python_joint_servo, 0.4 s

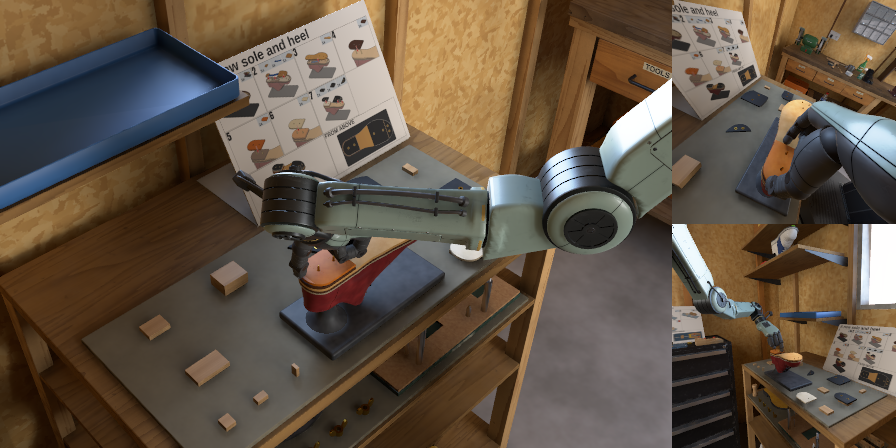R joints -30 29 61 -38 -104 131, 634 150 962, 26 -5 -96, -19 -98 0, 41, tips 20 15 149, 20 97 150, 8 53 90, -13 49 80. Torso joints 834. Camera 99 874 1808, 43 -62 -66, -82 -58 1
arm.servo_j([-0.521, 0.513, 1.065, -0.658, -1.807, 2.287])
arm.gripper.move(0.041)
arm.move_thumb(0.020, 0.015, 0.149)
arm.move_index(0.020, 0.097, 0.150)
arm.move_middle(0.008, 0.053, 0.090)
arm.move_ring(-0.013, 0.049, 0.080)
torso.move(0.834)

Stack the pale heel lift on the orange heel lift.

arm.servo_j([-0.521, 0.513, 1.073, -0.659, -1.814, 2.282])
arm.gripper.move(0.040)
arm.move_index(0.020, 0.096, 0.150)
